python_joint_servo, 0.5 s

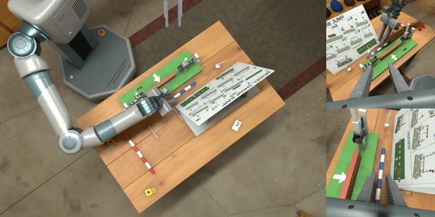R joints 76 35 -79 98 -96 61 -7, 668 -50 910, 21 53 -82, 93 -38 -1, 30. L joints 77 60 -46 131 -85 80 17, 515 188 1127, 38 -52 -76, -81 -59 0, 44. Torso joints 668. Base. Camera 760 -302 2292, -7 12 -99, 85 53 1
right.servo_j([1.328, 0.615, -1.376, 1.718, -1.680, 1.057, -0.125])
right.gripper.move(0.030)
left.servo_j([1.344, 1.050, -0.809, 2.285, -1.478, 1.389, 0.300])
left.gripper.move(0.044)
torso.move(0.668)
base.move(0.000, 0.000, 0.000)

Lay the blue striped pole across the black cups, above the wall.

right.servo_j([1.308, 0.613, -1.380, 1.708, -1.693, 1.041, -0.136])
left.servo_j([1.371, 1.201, -0.756, 2.299, -1.465, 1.439, 0.419])
